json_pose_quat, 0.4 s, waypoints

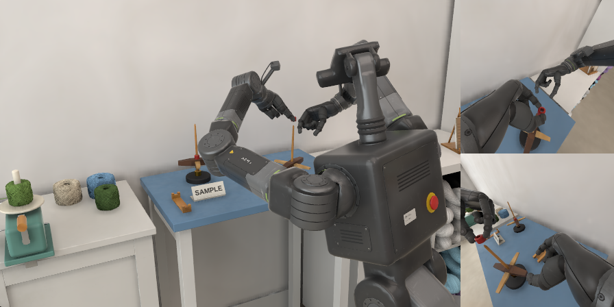R 532 -331 156, -15 72 -67, 98 19 -1, 28, tips 15 17 125, 15 77 125, 6 43 74, -10 40 66, -21 39 60. L 513 -216 235, -50 -49 -72, -72 69 3, 7, tips 16 -29 124, 16 -57 125, 6 -44 66, -10 -42 58, -21 -41 53. Base. Camera -492 957 638, 71 -63 -32, -67 -74 -4
{"right": {"position": [0.532, -0.331, 0.156], "rotation": [0.316, -0.583, -0.705, -0.252], "gripper": 0.028, "thumb": [0.015, 0.017, 0.125], "index": [0.015, 0.077, 0.125], "middle": [0.006, 0.043, 0.074], "ring": [-0.010, 0.040, 0.066], "little": [-0.021, 0.039, 0.060]}, "left": {"position": [0.513, -0.216, 0.235], "rotation": [0.351, 0.369, -0.850, 0.133], "gripper": 0.007, "thumb": [0.016, -0.029, 0.124], "index": [0.016, -0.057, 0.125], "middle": [0.006, -0.044, 0.066], "ring": [-0.010, -0.042, 0.058], "little": [-0.021, -0.041, 0.053]}, "base": [0.000, 0.000, 0.000]}

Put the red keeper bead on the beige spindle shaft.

{"right": {"position": [0.533, -0.331, 0.156], "thumb": [0.015, 0.016, 0.125], "index": [0.015, 0.077, 0.126], "ring": [-0.009, 0.040, 0.065]}, "left": {"position": [0.511, -0.212, 0.227], "rotation": [0.339, 0.354, -0.861, 0.136], "gripper": 0.000, "thumb": [0.017, -0.034, 0.123], "index": [0.017, -0.053, 0.124], "middle": [0.006, -0.044, 0.067], "ring": [-0.010, -0.042, 0.059], "little": [-0.021, -0.041, 0.054]}}
